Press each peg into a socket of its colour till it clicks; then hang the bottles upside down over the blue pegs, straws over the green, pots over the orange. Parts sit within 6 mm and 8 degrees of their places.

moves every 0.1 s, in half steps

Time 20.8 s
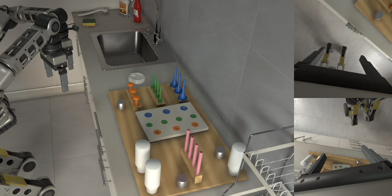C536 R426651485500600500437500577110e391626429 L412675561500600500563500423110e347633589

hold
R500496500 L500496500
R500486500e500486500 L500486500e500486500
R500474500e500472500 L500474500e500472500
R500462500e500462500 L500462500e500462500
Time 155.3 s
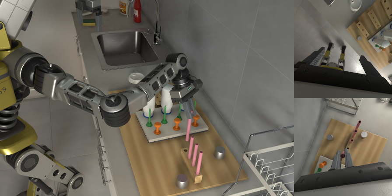C536 R547682479531591474437500423011e481647443 L441638579500600500577500436110e372596594

R522458587500470500500e535504561
R526470598500466500500
R525478603500468500500
R527480606499470498500
R527480606499470498500
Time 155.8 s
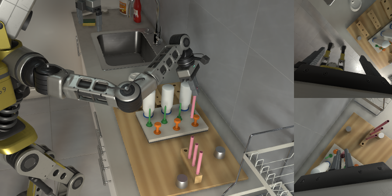C536 R555673508538591485464500407011e490648463 L441638579500600500577500436110e372596594

R524482605500468500500
R523482602502468499500
R520486587501470497500
R517492571501476497500
R514502553500482500500
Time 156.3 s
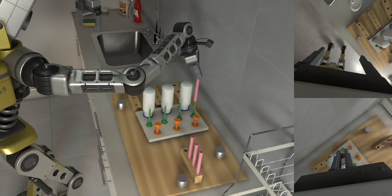C536 R561669532540591496489500401011e493646484 L441638579500600500577500436110e371596594

R509508540500488500500
R506510522
R503508505
hold
hold
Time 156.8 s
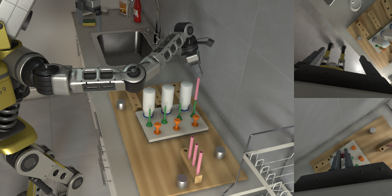C536 R562671536541591497493500400011e493646488 L441638579500600500577500436110e372596594

hold
R501502502
R502504504
R501514502
R500526500
R500542500
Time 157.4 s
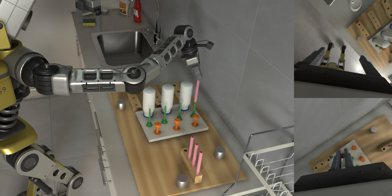C536 R562675536541591497493500400011e493647488 L441638579500600500577500436110e372596594

R500556500
R500568500
R500570500
R500556500
R500538500
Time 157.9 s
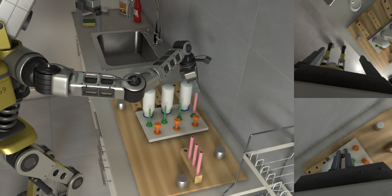C536 R562691536541591497493500400011e493654485 L441638579500600500577500436110e372596594

R500518500
hold
hold
R500500500500500500518
hold
hold
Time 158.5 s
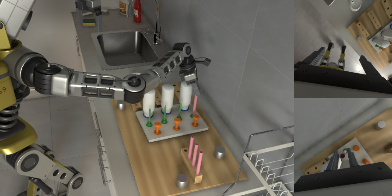C536 R562693536541591497493500400029e493655484 L441638579500600500577500436110e372596594

hold
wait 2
R494478501
R485452500
R476424500
R472412491500502500500
